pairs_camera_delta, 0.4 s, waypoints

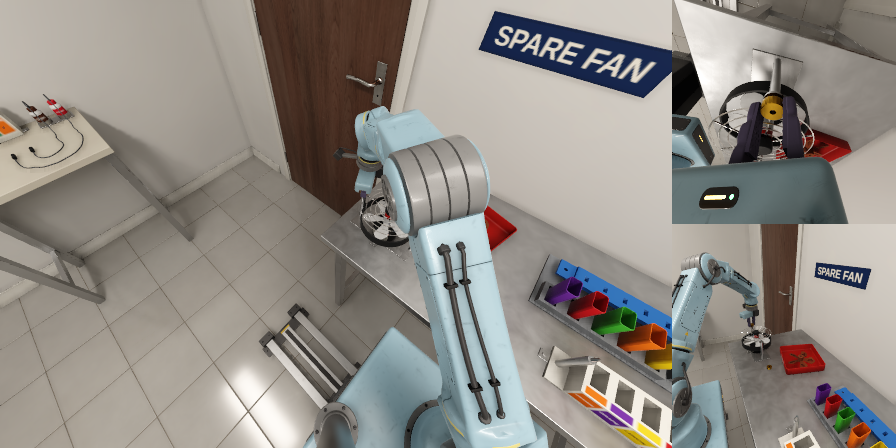R 88 -111 715, -1 56 83, 26 -80 54, 23. Camera 660, 0 -56 -83

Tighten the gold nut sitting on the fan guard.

position x=+5 y=+2 z=-1 rotation rx=-0.4 ry=+11.5 rz=+17.1 grip=-23
